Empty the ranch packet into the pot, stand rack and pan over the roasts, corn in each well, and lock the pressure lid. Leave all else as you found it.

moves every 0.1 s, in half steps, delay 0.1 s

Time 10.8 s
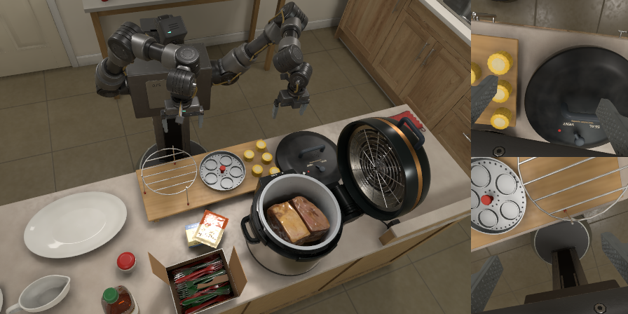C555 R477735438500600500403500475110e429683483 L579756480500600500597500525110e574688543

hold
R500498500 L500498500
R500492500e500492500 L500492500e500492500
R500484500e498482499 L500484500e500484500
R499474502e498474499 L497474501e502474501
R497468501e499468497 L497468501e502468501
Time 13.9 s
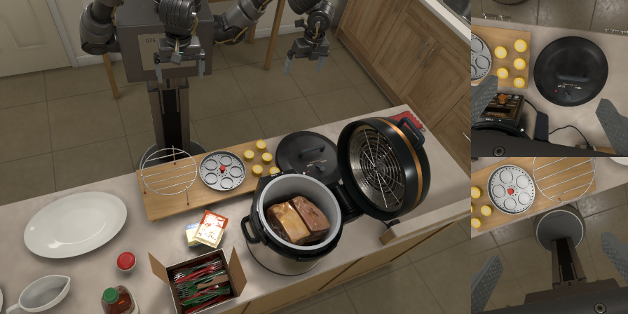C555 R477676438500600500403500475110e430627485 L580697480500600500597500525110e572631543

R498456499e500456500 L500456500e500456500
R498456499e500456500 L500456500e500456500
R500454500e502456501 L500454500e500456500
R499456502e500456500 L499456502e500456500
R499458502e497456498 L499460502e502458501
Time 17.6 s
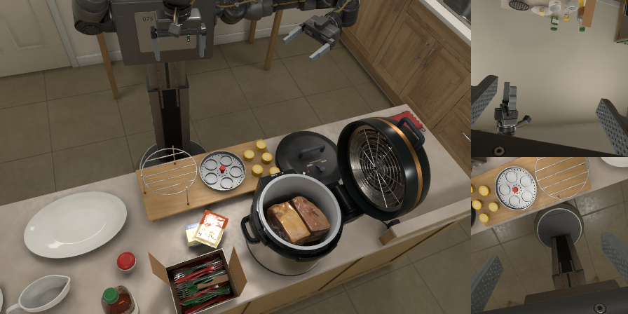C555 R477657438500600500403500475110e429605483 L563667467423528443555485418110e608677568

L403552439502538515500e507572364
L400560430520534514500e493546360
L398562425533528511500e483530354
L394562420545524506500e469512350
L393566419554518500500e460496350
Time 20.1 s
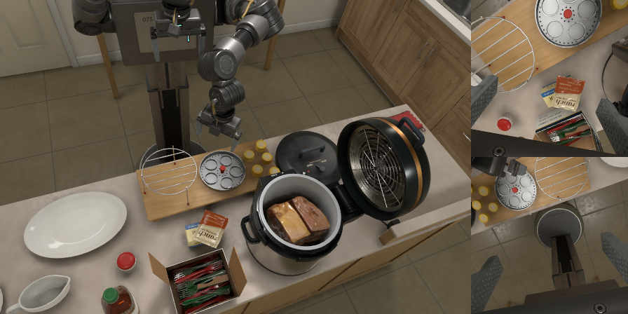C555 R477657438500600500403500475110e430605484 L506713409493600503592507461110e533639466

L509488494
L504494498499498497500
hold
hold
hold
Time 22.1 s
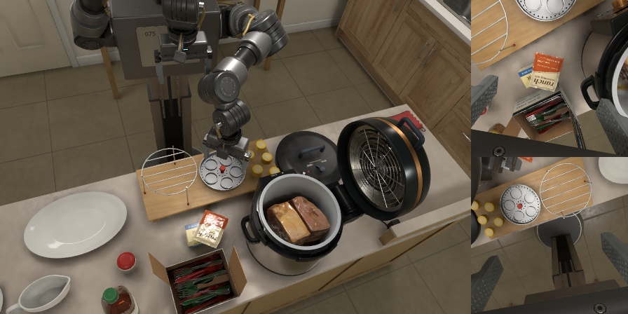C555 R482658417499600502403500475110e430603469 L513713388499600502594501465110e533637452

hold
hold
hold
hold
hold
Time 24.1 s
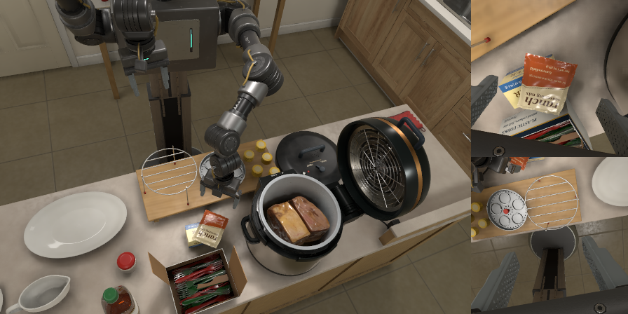C555 R460667414508600495408505462070e398604451 L512767382496600491594500465110e538670441

L498586485
L499558490495500501500
L500536493
L500516496
hold
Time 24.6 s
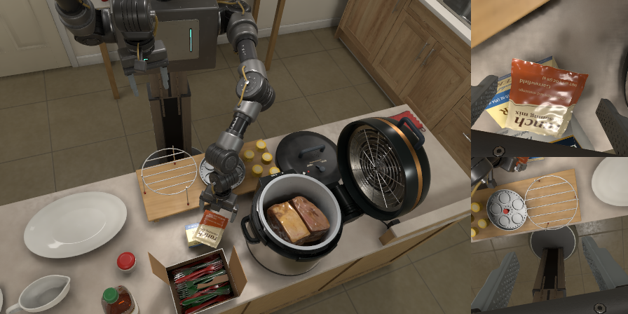C555 R460667414508600495408505462070e398604451 L511785378495599487594500465110e535687439

hold
hold
R499500502
hold
L502502501
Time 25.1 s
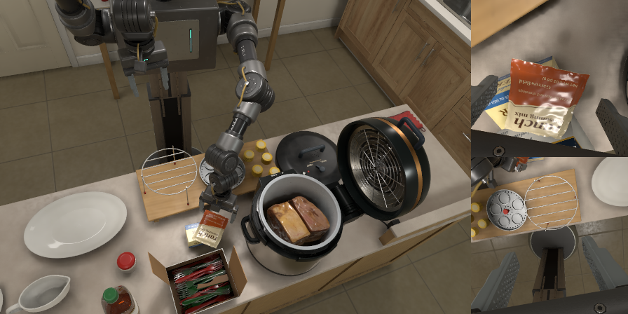C555 R460667414508600495408505462070e398604451 L511785378495599487594500465110e535687439

L500512500500498500500
L497524498
L494538494501498498500
L496548495499498497500e477554503
L496544495498498499500
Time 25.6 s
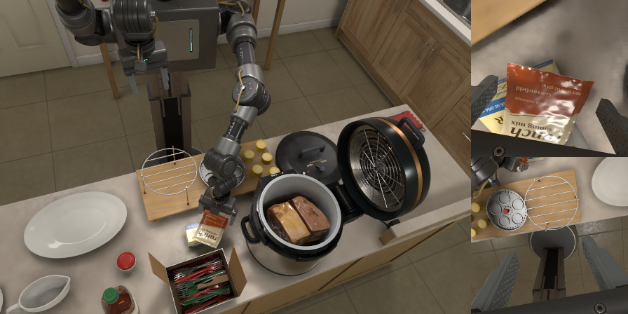C555 R460667414508600495408505462070e398604451 L511791377496599487594499466110e532691439

L499532497
L499516497
hold
hold
L500498500500500500495
hold
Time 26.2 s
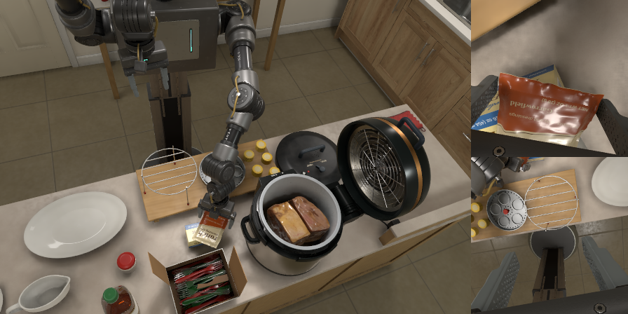C555 R460667414508600495408505462070e398604451 L510797377496599486594499467110e529699440

L500500500500500500495
L500500500500500500495
hold
L500500500500500500495
hold
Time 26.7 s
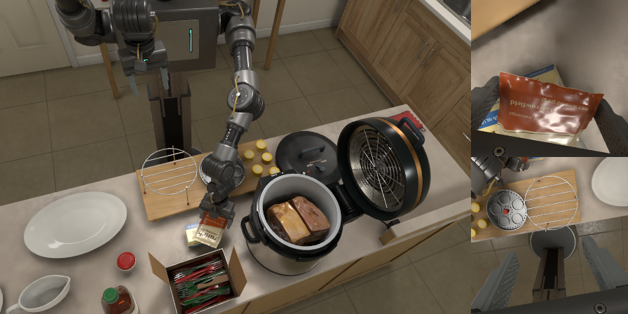C555 R460667414508600495408505462070e398604451 L510797377496599487594499467100e529699440

L500500500500500500495
hold
hold
L500500500500500500495
hold
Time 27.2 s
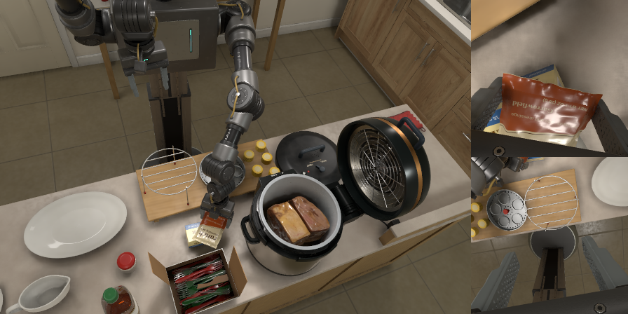C555 R460667414508600495408505462070e398604451 L510797377496599487594499467092e529699440

L500500500500500500495
hold
L499500502500500500495
hold
hold
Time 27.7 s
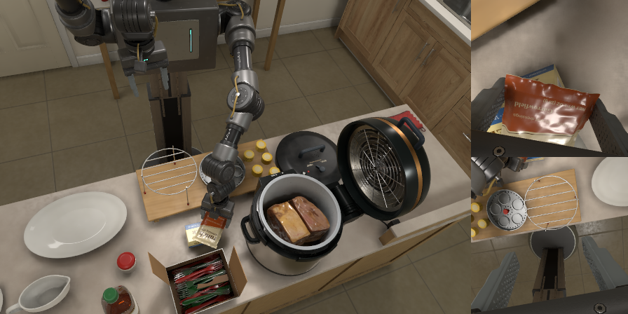C555 R460667414508600495408505462070e398604451 L510797377496599487594499467086e529699440

L500500500500500500495
hold
L500500500500500500505
L500500500500500500505
L500500500500500500505
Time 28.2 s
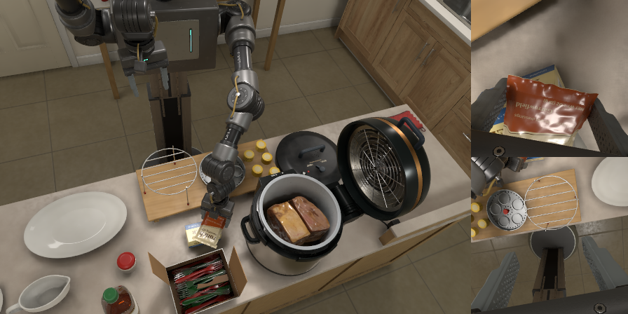C555 R460667414508600495408505462070e398604451 L510797377496599487594499467083e529699440

L500492500500500500505
L500482500
L499464502496502502505
L495448504493504508500
L489434507487508518505
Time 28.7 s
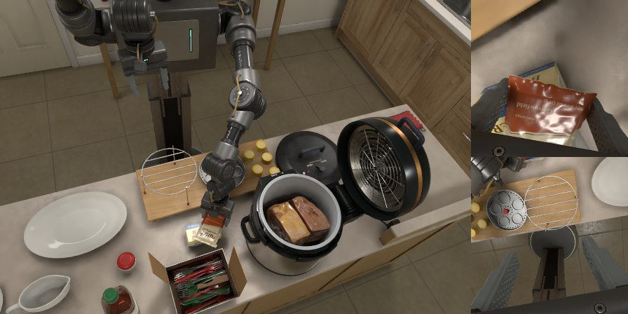C555 R459668414508600495408505462070e398604451 L510793377496599486594499466081e531696439

L480426509478514529500
L475426511469520535500e628462540
L471430513464522537505
R503506499500500500497 L468434518463520538500
R501516494503498499500 L464438520460518539500
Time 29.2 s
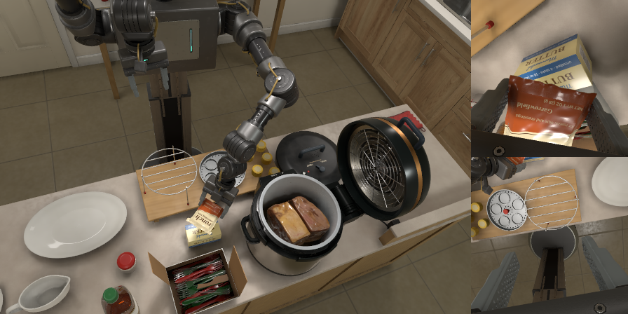C555 R460667414508600495408505462070e398604451 L505775379470590467587512453080e559686447

R507536485507494497490 L463440522458518538500
R513560475509490496500 L462444524458518538500
R520586467513486494490 L461446526457518537500e560548552
R524602461517484491500 L459450529458516535500e547556550
R526610457520482491491 L459452533456514534500e534564544
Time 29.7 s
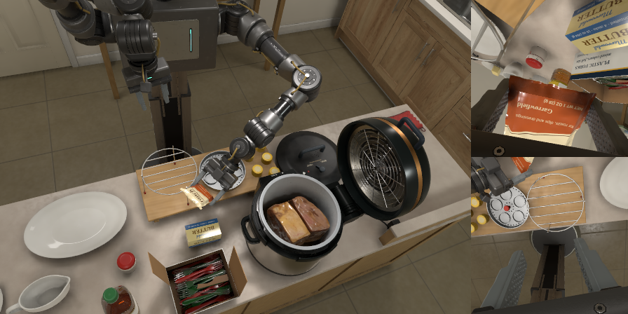C555 R463680410510599502411510456050e398611441 L496759385439558447573517434079e581694461

R529612459518480490500 L457454537456514534500e524576542
R532602466515482490500 L465460535461510530500e511568532
R535588472514484492500 L473470528469506524500e503556523
R533568480511488493500 L483482520479504515500
R525544489506492494500
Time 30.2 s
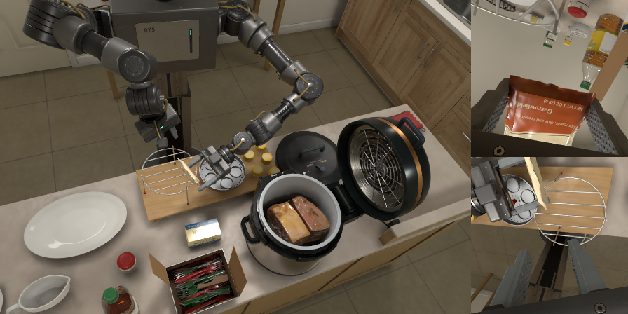C555 R471707400516597520420525445041e405630425 L486748393422520440562510423079e586710471

R513522494502496497500
R503508499
hold
hold
hold
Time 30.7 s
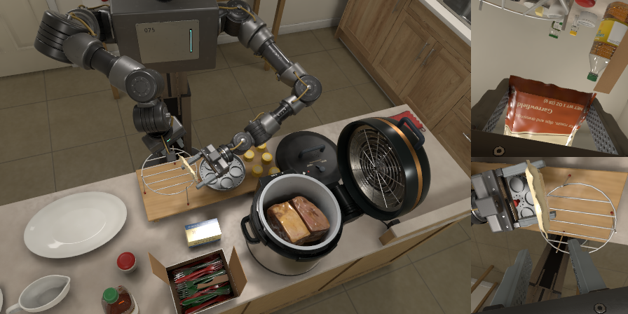C555 R474713398518595524423529443041e409635422 L485747394421515440561508422079e586712471

hold
hold
R503508502
R505516503499502497500
R509530508498502496500
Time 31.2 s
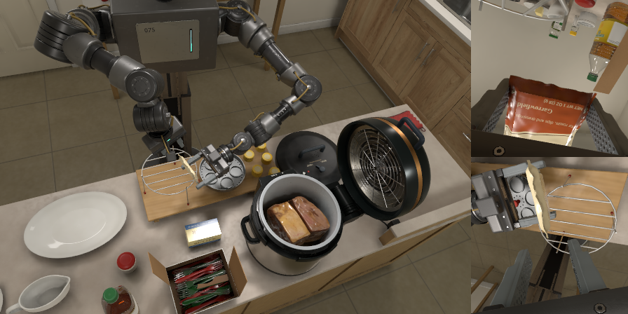C555 R474713398518596524423528443041e409635421 L485748394421515440561509422079e586712471

R510538506498502496500
R509538508497502498500
R508534507e498514492
R508528507e501510494
R506520506
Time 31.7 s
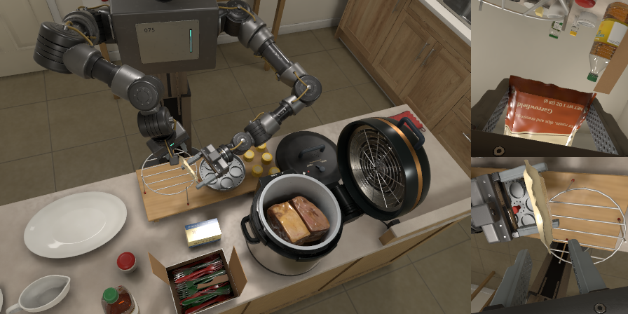C555 R477722400520596521423529444041e407641418 L485748394421515440561509422079e586712471

R502510504
hold
hold
R498500499501500498460
hold
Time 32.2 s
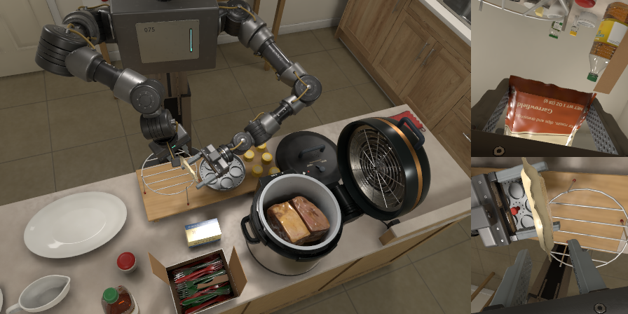C555 R477725401520596521423529443041e408642417 L485748394421515440561509422079e586712471

R500500500500500500500
hold
hold
hold
hold
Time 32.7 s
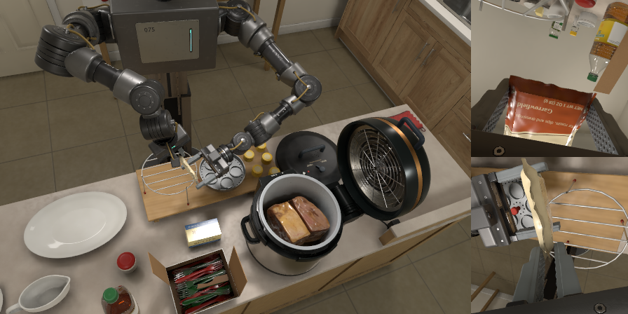C555 R478725401521595522423529444013e407642417 L485748394421515440561509422079e586712471

hold
R497496501
R498492499
R497488498
R497486498
R497484498
R497484498
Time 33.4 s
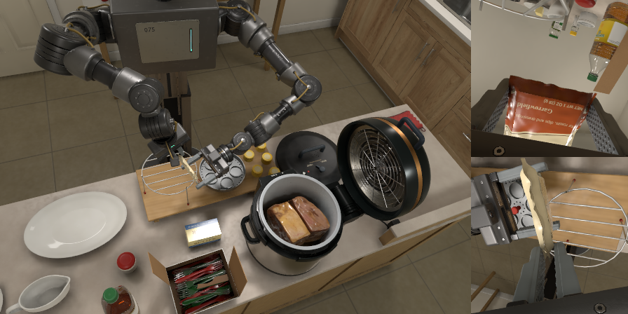C555 R477723400521595522423529444012e407641418 L485748394421515440561509422079e586712471

R496482495
R496484495
R497490498
hold
hold
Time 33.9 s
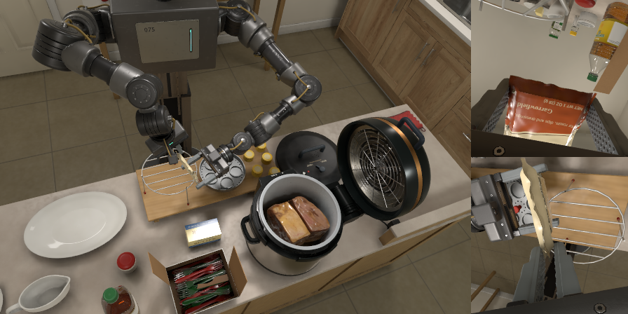C555 R476719400521595522423529444012e407639419 L485748394421515440561508422079e586712471

hold
R497490498 L507488497497496498500
R489484498500498500500 L517474491491490495500
R469490505497494501500 L534454486486482492500
R443506512495490501500 L546440481481476489500
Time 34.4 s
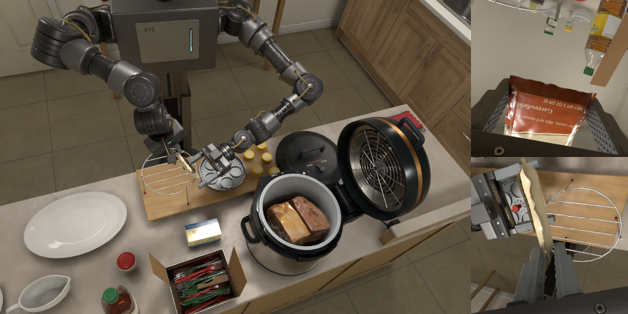C555 R475718399520596522423529443012e406638419 L488744393425515436565504424079e587711472

R418528520492486502500e426492499 L557436476479472488500
R396546528492482502500e411498500 L560438473479472485500
R387556532492480502500e406504501 L564442471480470483500
R387558532491480504500 L570446470480470483500
R390558532491480504500 L578452468478468482500e513484513
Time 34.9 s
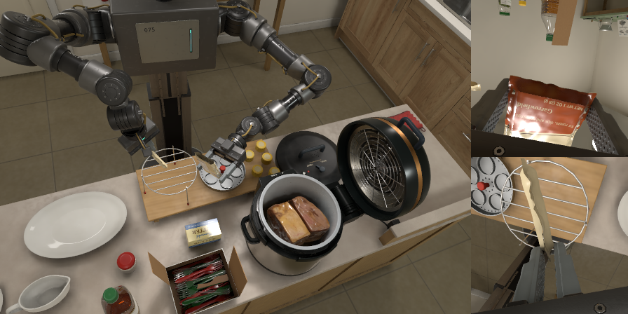C555 R451728405516597517432523430012e387637419 L503728386445510417581482444079e593705477

R394560532491480504500e409534499 L591456466479464480500
R395566530491478504500e415546498 L602460463478460478500
R399574528490478505500e419562495 L608466460479460476500
R407584526491478506500e431566494 L612476458482460475500
R417592522491476506500e442578491 L615484457484458476500
